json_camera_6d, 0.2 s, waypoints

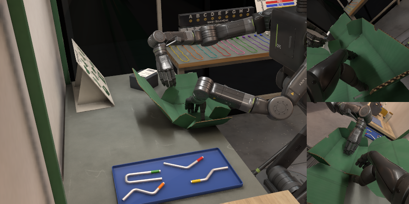R 92 -99 1722, 25 86 45, 13 43 -89, 36, tips 15 21 124, 21 72 126, 4 73 125, -13 73 122, -27 75 110. L 206 65 1619, 3 88 47, 18 45 -87, 96, tips 16 14 122, 21 -106 124, 4 -106 125, -13 -107 121, -28 -103 103. Base. Camera 1646, -6 -90 -44
{"right": {"position": [0.092, -0.099, 1.722], "rotation": [0.960, -0.281, 0.010, 0.134, 0.428, -0.894], "gripper": 0.036, "thumb": [0.015, 0.021, 0.124], "index": [0.021, 0.072, 0.126], "middle": [0.004, 0.073, 0.125], "ring": [-0.013, 0.073, 0.122], "little": [-0.027, 0.075, 0.110]}, "left": {"position": [0.206, 0.065, 1.619], "rotation": [0.983, -0.113, 0.144, 0.180, 0.454, -0.873], "gripper": 0.096, "thumb": [0.016, 0.014, 0.122], "index": [0.021, -0.106, 0.124], "middle": [0.004, -0.106, 0.125], "ring": [-0.013, -0.107, 0.121], "little": [-0.028, -0.103, 0.103]}, "base": [0.000, 0.000, 0.000]}

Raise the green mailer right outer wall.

{"right": {"position": [0.089, -0.072, 1.733], "rotation": [0.940, -0.337, 0.046, 0.194, 0.420, -0.886], "gripper": 0.036, "thumb": [0.015, 0.022, 0.124], "index": [0.021, 0.072, 0.126], "middle": [0.004, 0.072, 0.126], "ring": [-0.013, 0.073, 0.122], "little": [-0.027, 0.074, 0.110]}, "left": {"position": [0.210, 0.080, 1.624], "rotation": [0.985, -0.121, 0.126, 0.168, 0.447, -0.879], "gripper": 0.090, "thumb": [0.012, 0.006, 0.123], "index": [0.021, -0.106, 0.124], "middle": [0.006, -0.096, 0.128], "ring": [-0.013, -0.106, 0.122], "little": [-0.028, -0.104, 0.102]}, "base": [0.000, 0.000, 0.000]}
